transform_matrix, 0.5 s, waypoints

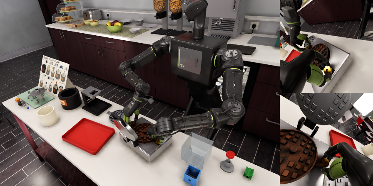R 498 -104 879, 0 0 -100, 99 -17 -1, 17, tips 15 31 123, 24 65 125, 6 61 123, -10 42 57, -21 41 52. L 498 106 885, -1 1 -100, 37 93 1, 18, tips 16 -32 123, 23 -64 124, 7 -66 125, -10 -41 57, -22 -41 51. Base. Camera 991 568 1626, -54 -64 -54, -72 69 -8
right matrix: 0.168 0.986 -0.005 0.498 0.986 -0.168 0.002 -0.104 0.002 -0.005 -1.000 0.879; gripper: 0.017; thumb: 0.015 0.031 0.123; index: 0.024 0.065 0.125; middle: 0.006 0.061 0.123; ring: -0.010 0.042 0.057; little: -0.021 0.041 0.052
left matrix: -0.929 0.369 -0.009 0.498 0.369 0.929 0.011 0.106 0.012 0.007 -1.000 0.885; gripper: 0.018; thumb: 0.016 -0.032 0.123; index: 0.023 -0.064 0.124; middle: 0.007 -0.066 0.125; ring: -0.010 -0.041 0.057; little: -0.022 -0.041 0.051
base: 0.000 0.000 0.000

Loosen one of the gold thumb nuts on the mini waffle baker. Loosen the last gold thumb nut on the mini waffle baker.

right matrix: 0.008 1.000 0.002 0.500 1.000 -0.008 0.002 -0.104 0.002 0.002 -1.000 0.881; gripper: 0.004; thumb: 0.019 0.056 0.114; index: 0.022 0.052 0.121; middle: 0.006 0.053 0.121; ring: -0.011 0.042 0.056; little: -0.021 0.041 0.051
left matrix: -0.976 0.219 0.000 0.499 0.219 0.976 0.017 0.105 0.003 0.016 -1.000 0.885; gripper: 0.003; thumb: 0.017 -0.056 0.114; index: 0.022 -0.053 0.121; middle: 0.006 -0.053 0.119; ring: -0.010 -0.044 0.056; little: -0.021 -0.041 0.052
